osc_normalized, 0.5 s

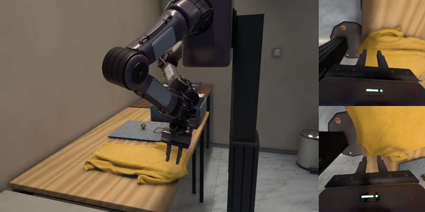R 153 -33 863, 16 0 -99, 98 -8 16, 30. L 155 175 863, 17 0 -99, 99 0 17, 31. Base. Camera -80 1010 1333, 31 -91 -27, -95 -31 -4

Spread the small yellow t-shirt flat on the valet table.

[0.036, -0.057, 0.134, 0.044, 0.049, -0.491, 0.45, 0.065, 0.059, 0.148, -0.001, 0.064, -0.001, 0.45, 0.000, 0.000, 0.000]
